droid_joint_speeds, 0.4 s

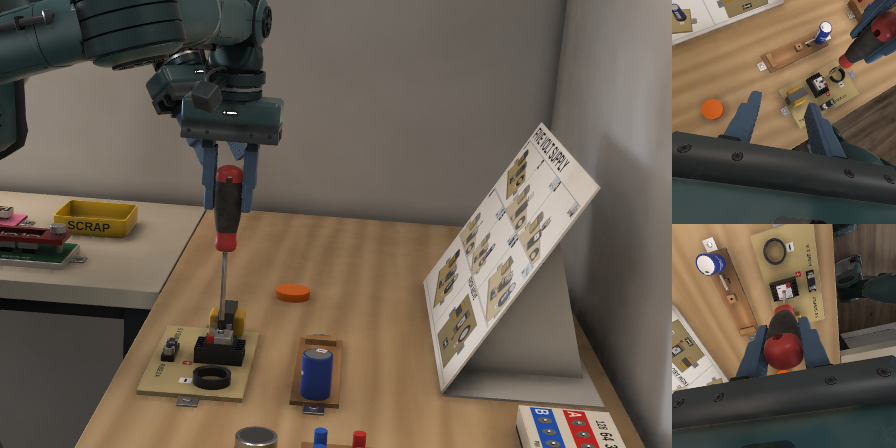R joints 111 25 -101 104 -71 84 -7, 410 -57 1026, 0 1 -100, -99 12 0, 32. L joints 128 56 -119 138 -99 45 -138, 396 105 1049, 46 -46 -76, -71 -70 0, 50. Torso joints 381. Base. Camera 425 -1329 1346, 8 96 -26, 99 -7 7

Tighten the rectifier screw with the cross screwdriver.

[0.19, -0.05, -0.22, -0.01, 0.15, -0.16, 2.12, 0.82, 0.01, 0.00, 0.00, 0.00, 0.01, 0.00, -0.01, 0.55, -0.003, 0.000, 0.000, 0.000]
